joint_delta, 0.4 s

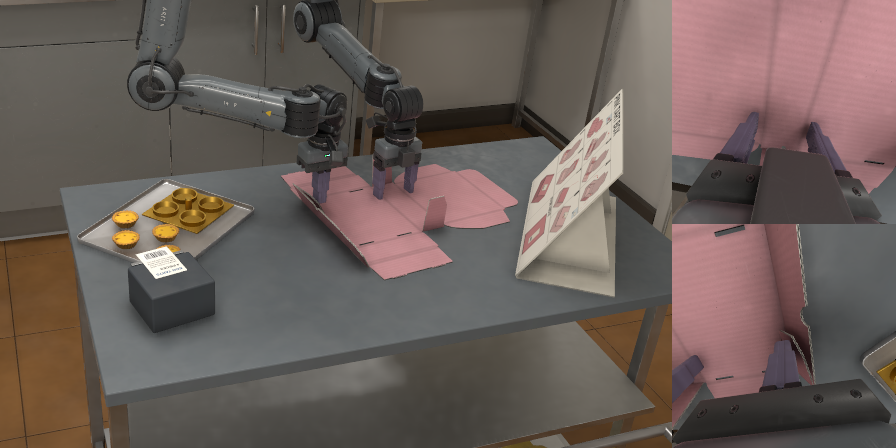R joints -15 10 -23 105 -54 -87 -68, 254 -98 47, 0 0 -100, -55 -84 0, 0. L joints -5 3 -29 89 -1 -84 -4, 350 75 15, 0 0 -100, -55 -84 0, 70. Torso joints 593. Base. Camera 1051 -1632 1006, -38 77 -51, 88 47 6

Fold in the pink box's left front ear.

R487358668545478389322501 L502500498485501513501500 B500500500
